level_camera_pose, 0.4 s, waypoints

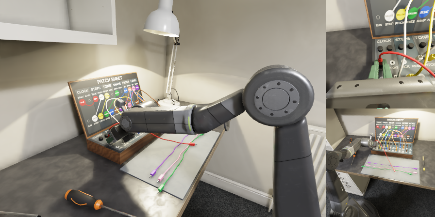R -192 361 618, -65 67 36, 50 1 87, 10. Camera 1183, 2 33 94, 100 -5 0
R452590404435567536550501587010

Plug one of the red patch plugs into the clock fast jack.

R452595405437569535550501587000
